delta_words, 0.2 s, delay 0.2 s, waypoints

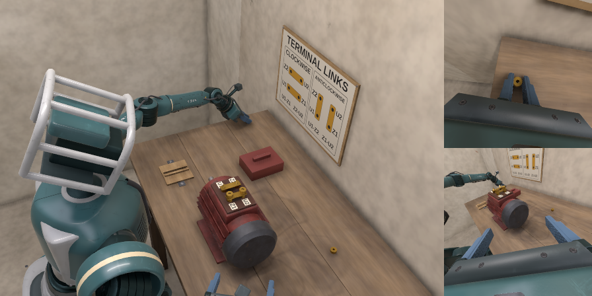R 50 845 532, 22 34 92, 98 -7 -20, 110. L 107 1055 1426, 67 70 23, 32 1 -95, 19. Base. Camera 1074, 0 65 76, 100 0 0

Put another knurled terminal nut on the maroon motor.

L up 19 near 4 tipaway 0 close 19 B499500500
